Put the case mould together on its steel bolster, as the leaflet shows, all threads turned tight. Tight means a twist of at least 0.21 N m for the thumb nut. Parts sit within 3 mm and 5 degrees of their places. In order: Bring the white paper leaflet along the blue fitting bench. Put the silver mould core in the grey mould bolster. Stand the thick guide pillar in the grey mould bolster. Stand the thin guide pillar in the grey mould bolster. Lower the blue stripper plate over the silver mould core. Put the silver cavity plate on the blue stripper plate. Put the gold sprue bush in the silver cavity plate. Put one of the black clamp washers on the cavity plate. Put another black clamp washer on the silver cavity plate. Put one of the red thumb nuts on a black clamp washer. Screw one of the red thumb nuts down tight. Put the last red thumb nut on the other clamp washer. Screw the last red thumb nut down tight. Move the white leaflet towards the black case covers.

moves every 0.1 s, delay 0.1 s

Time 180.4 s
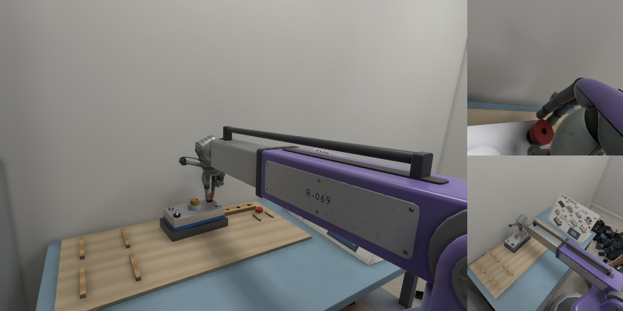C514 R482592479501600499499501600036t514522622i525573623m506573622r493529567l483531558e495540430

R502498499501445501500t501500500r499502509l500500505
R502499500500446501500l500501509
R502499500499446502500m500500501
R502499500499445502500r500501503l500502506
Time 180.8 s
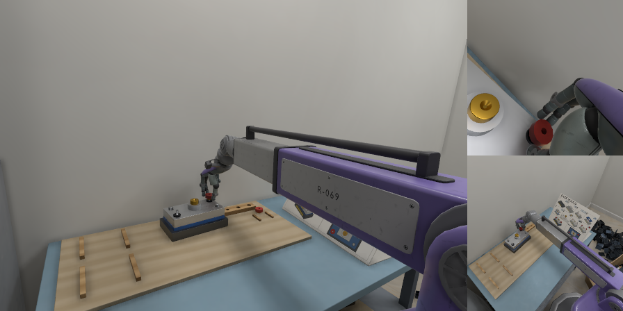C514 R482592479502600500429501570036t515522622i524573623m506573622r491530575l483531566e512540437

R501498500499445502500l500501502
R501498500499445501500r500500501l500501502
R501498499499445501500
R502498499499457501500
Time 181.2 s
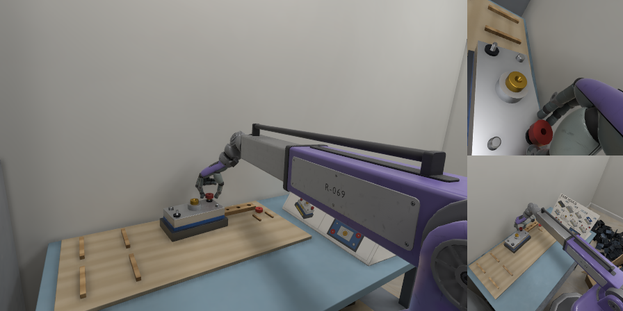C514 R482592479501600501400501499036t515522622i524573623m506573623r492531578l482532569e517540456

R501498499499478501500l500500501
hold
R501499499499499500500
hold
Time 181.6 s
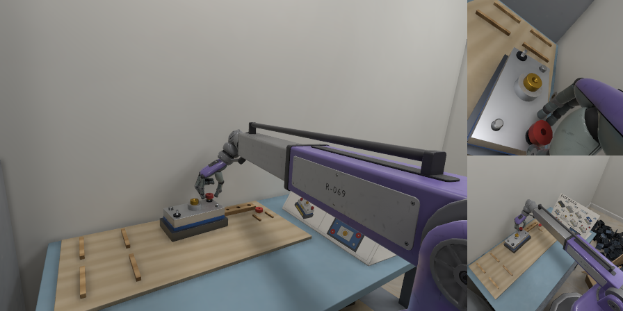C514 R482591479500600501405500470036t515522622i524573623m506573623r491531578l482532570e515540467

Rt500502500i500496500m500498500
R501499499499501500500t500505500i500493500m500494500
R501499499500503500500i500493500
R501499500500504500500t500504500i500493500m501494500
